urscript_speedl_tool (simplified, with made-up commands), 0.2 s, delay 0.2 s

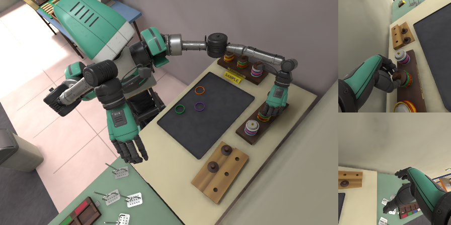R -191 514 221, 0 100 0, 25 0 -97, 96, tips 15 -12 123, 21 106 124, 4 106 125, -13 107 122, -28 104 102. L 304 867 479, -1 100 1, 45 0 89, 24, tips 15 -26 124, 22 -66 125, 4 -64 124, -12 -61 121, -28 -62 109. Base. Camera 985, -17 85 50, 98 20 0

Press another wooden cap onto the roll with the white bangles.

right: speedl(in_tool([0.000, 0.000, 0.000, 0.00, 0.00, 0.00]), a=5)
right: rq_move(0)
right: set_thumb([0.000, 0.000, 0.000])
right: set_index([0.000, 0.000, 0.000])
right: set_middle([0.000, 0.000, 0.000])
right: set_ring([0.000, 0.000, 0.000])
right: set_little([0.000, 0.000, 0.000])
left: speedl(in_tool([0.074, -0.183, -0.058, 0.00, 0.00, 0.60]), a=5)
left: rq_move(147)
left: set_thumb([0.000, 0.000, 0.000])
left: set_index([0.000, 0.000, 0.000])
left: set_middle([0.000, 0.000, 0.000])
left: set_ring([0.000, -0.005, 0.000])
left: set_little([0.000, -0.012, 0.002])
set_base([0.000, 0.000, 0.00])
